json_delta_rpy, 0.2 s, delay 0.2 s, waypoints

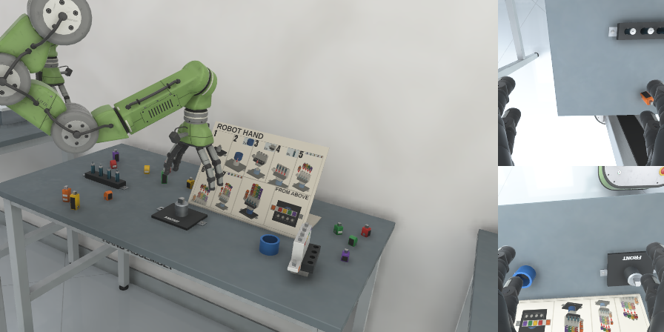R 342 -357 990, 0 0 -100, 0 100 0, 126, tips 18 -74 147, 18 74 147, -18 74 147, -18 -74 147. L 448 349 1012, 0 0 -100, 0 -100 0, 126, tips 18 74 147, 18 -74 147, -18 -74 147, -18 74 147. Base. Camera -537 -1007 1442, 82 45 -35, 51 -86 9

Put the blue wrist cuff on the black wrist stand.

{"right": {"position": {"x": 8.5, "y": -10.6, "z": -8.5}, "grip": 0.90, "thumb": {"thumb_x": 0.0, "thumb_y": 12.0, "thumb_z": 0.0}, "index": {"index_x": 0.0, "index_y": -11.0, "index_z": 0.0}, "middle": {"middle_x": 0.0, "middle_y": -11.0, "middle_z": 0.0}, "ring": {"ring_x": 0.0, "ring_y": 11.0, "ring_z": 0.0}}}
